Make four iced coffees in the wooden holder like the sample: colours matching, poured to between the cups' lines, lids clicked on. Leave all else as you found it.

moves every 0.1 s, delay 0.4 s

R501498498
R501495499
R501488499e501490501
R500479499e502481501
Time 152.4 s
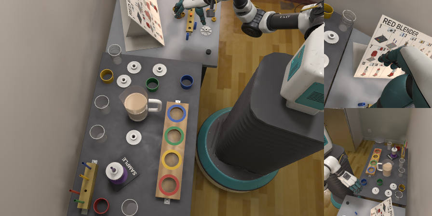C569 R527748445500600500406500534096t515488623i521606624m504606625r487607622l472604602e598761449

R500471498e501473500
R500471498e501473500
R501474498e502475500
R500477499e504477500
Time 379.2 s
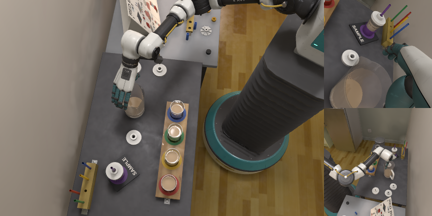C569 R467767371500600500465500406096t515473614i521621614m504621616r488622612l471618591e534721448

R501515500i500489508m500489508r500487508l500489509
R501512500i500487507m500488506r500487505l501489508
R501507500t500506503m500494503r500495502l500496503
R501505500i500495502m500495501r500496501l500496503
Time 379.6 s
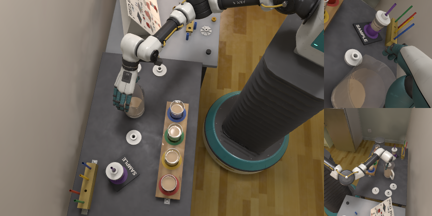C569 R468772371500600500468500405096t515473614i521620615m504620616r488621613l472618592e535725445

Rt500511504i499493503m500501500r500497501l500497502
R501503501t501519506i499489504m500498500
Rt501520506
Rt501515505i499490504m500499500
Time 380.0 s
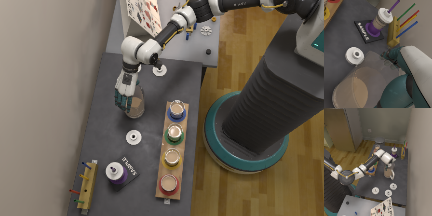C569 R468776370500600500469500405096t515481620i521611622m504607625r488606621l472604602e536728443

R502503500500500500500i499489504
Rm500498500
hold
hold
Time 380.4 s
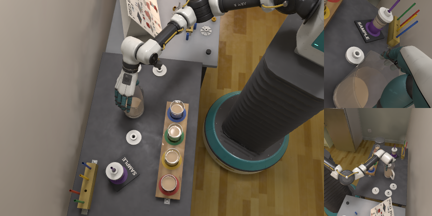C569 R467776371500600500469500405096t515482621i521613621m504607625r488604622l472601604e536728443

R502503500500501500500
R502503500500503500500
R503503500500506500500t503514505
R503503501499510500500
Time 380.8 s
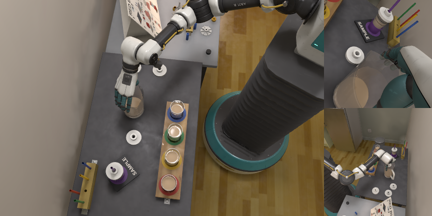C569 R467776371500600500469500405096t514482621i521612622m504607625r488604622l472601604e536728443

R503503501499512500500
R503503500500514500500
R503503499500515500500
R504503499499516500500
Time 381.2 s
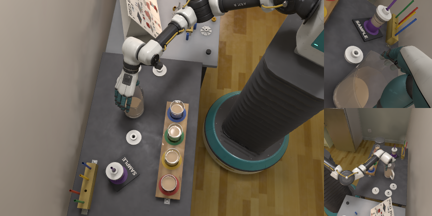C569 R467776371500600501464500407096t514481620i521612622m504607624r488604622l472601604e537728443

R503503500499516500500
R503503500500516500500
R503503499500517500500
R503503499500518500500
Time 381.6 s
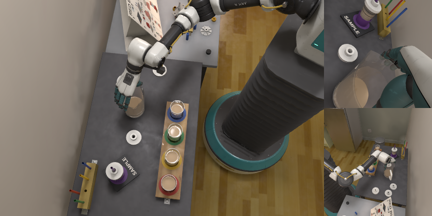C569 R468776371500600501448500415096t515481621i521612622m504607624r488604622l472601604e538729446

R503503499499520500500
R503503499499521501500
R503503499500521501500
R503503498500521500500
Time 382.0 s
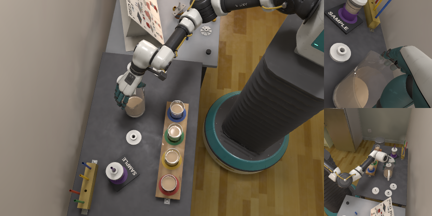C569 R468776371500600501433500426096t515481621i521612622m504607624r488604622l472601604e541732446

R502503498500522500500
R502503498500522500500
R502503499500522501500
R503503499500522501500
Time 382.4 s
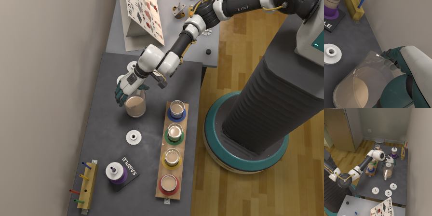C569 R469776371500600500414500449096t515481621i521611622m504607624r488604622l472601604e544737443

R503503499500522501500
R502503498500522500500
R502503498500522500500
R502503498500522501500
